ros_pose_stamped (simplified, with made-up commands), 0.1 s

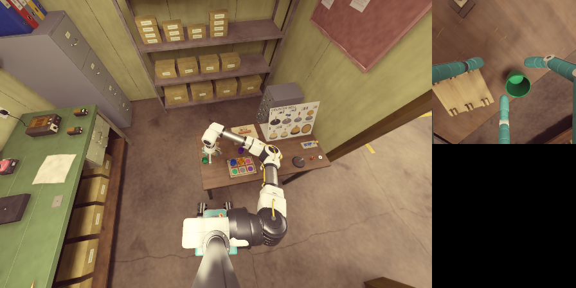R 481 18 919, -1 0 -100, -42 91 0, 68, tips 0 -40 200, 35 20 199, -35 21 200. Base. Camera 48 -8 1940, 47 -1 -88, -3 -100 0
pose: {position: {x: 0.4806, y: 0.0180, z: 0.9194}, orientation: {x: 0.214, y: -0.977, z: 0.000, w: 0.003}}
gripper: {position: 0.0681}
thumb: {thumb_x: 0.0000, thumb_y: -0.0404, thumb_z: 0.1997}
index: {index_x: 0.0351, index_y: 0.0200, index_z: 0.1993}
middle: {middle_x: -0.0351, middle_y: 0.0205, middle_z: 0.1996}
base: {forward: 0.0000, left: 0.0000, turn_left: 0.000}

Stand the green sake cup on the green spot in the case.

pose: {position: {x: 0.4839, y: 0.0642, z: 0.9051}, orientation: {x: 0.209, y: -0.978, z: 0.000, w: 0.000}}
gripper: {position: 0.0687}
thumb: {thumb_x: 0.0000, thumb_y: -0.0406, thumb_z: 0.1997}
index: {index_x: 0.0354, index_y: 0.0202, index_z: 0.1994}
middle: {middle_x: -0.0354, middle_y: 0.0208, middle_z: 0.1997}
